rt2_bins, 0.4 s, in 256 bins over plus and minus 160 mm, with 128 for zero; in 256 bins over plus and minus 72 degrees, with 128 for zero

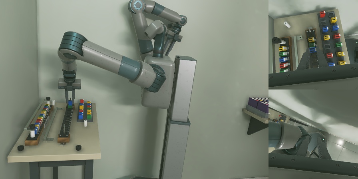R -7 -303 416, 33 -6 -94, -83 -50 -26, 30. L 580 43 85, 11 -39 -92, -96 -28 0, 24. Base. Camera 106 1353 545, 5 -97 -25, -99 -8 9

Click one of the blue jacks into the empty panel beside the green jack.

0 128 127 128 128 128 128 194 127 133 114 129 128 128 255 128 128 128
